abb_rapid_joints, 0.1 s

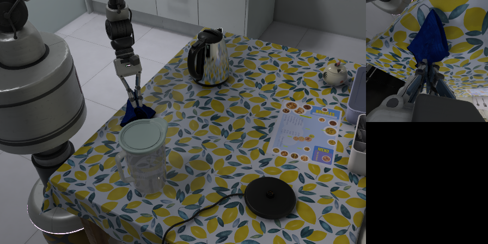R joints 9 56 130 -93 32 11, 305 -179 82, -14 -51 -85, 96 -27 0, 5. Torso joints 126. Camera -107 -1174 949, 38 63 -68, 83 -56 -6
MoveAbsJ [8.7,55.7,130.2,-92.6,31.9,11.4], vmax, fine, tool0;
g_MoveTo 4.9;
Set_torso [126.4];

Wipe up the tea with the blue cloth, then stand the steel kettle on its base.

MoveAbsJ [13.8,55.7,129.6,-87.1,31.4,10.2], vmax, fine, tool0;
g_MoveTo 0.0;
